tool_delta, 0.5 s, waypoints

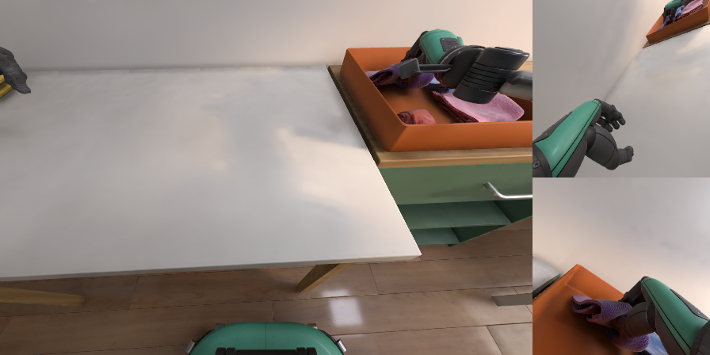R 348 222 502, 8 76 65, 9 -65 75, 4, tips 13 34 125, 21 52 126, 1 52 127, -13 48 122, -28 49 110. L -404 157 269, 9 99 12, -52 15 -84, 40, tips 15 -20 124, 21 -74 125, 4 -74 125, -13 -75 122, -28 -77 109. Base. Head 0 32. Camera 1084, 0 81 59, 100 0 0

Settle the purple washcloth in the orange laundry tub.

R496470498508500500496t507539481i498476489m504486492r500500500l500500500 L500500500500500500501t500501500i500500500m501500500r500500500 B500500500
